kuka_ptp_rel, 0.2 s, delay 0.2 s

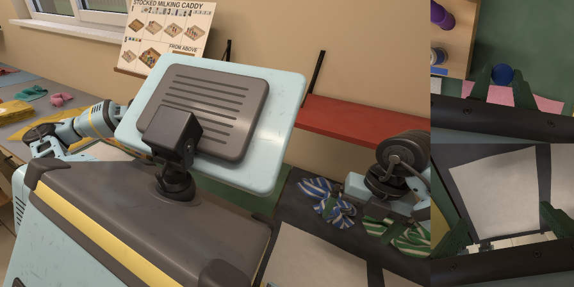R joints 158 71 -90 124 -62 109 -122, 373 -327 204, 0 0 -100, 0 -100 0, 110. L joints 104 78 -55 128 -99 90 47, 466 365 89, 35 -1 -94, -1 -100 1, 31. Torso joints 285. Base. Camera -35 -173 607, 72 39 -57, 50 -86 5

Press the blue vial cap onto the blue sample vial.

R: PTP_REL {A1 -0.03, A2 0.03, A3 -0.01, A4 -0.03, A5 -0.03, A6 0.00, A7 -0.06}
L: PTP_REL {A1 -0.64, A2 3.39, A3 0.86, A4 -2.46, A5 1.53, A6 -1.19, A7 -4.38}
L: GRIP(0.1)
